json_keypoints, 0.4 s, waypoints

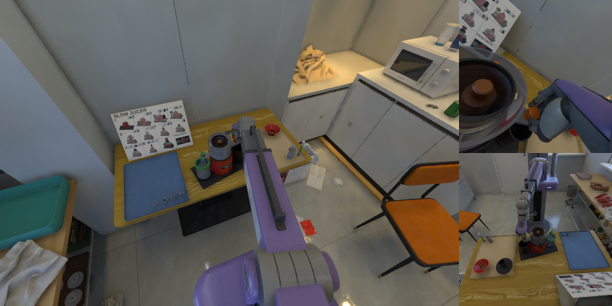R 730 -153 927, 2 0 -100, 99 -14 2, 16, tips 11 33 121, 25 64 123, 4 65 123, -8 29 64, -17 31 56. Base. Head -20 49. Camera 30 144 1671, 62 -23 -75, -35 -94 0
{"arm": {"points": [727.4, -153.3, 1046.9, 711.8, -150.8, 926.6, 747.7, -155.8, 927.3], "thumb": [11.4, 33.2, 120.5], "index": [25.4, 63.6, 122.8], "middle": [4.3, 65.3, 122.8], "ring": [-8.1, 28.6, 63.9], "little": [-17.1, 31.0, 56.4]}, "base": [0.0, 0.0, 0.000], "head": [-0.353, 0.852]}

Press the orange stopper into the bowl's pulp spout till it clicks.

{"arm": {"points": [727.8, -154.0, 1053.1, 719.3, -151.9, 932.9, 740.5, -155.0, 933.3], "thumb": [17.2, 56.6, 110.1], "index": [21.5, 50.7, 118.8], "middle": [5.5, 50.8, 117.3], "ring": [-7.8, 29.1, 63.5], "little": [-16.4, 30.3, 58.3]}, "base": [0.1, -0.3, -0.001]}
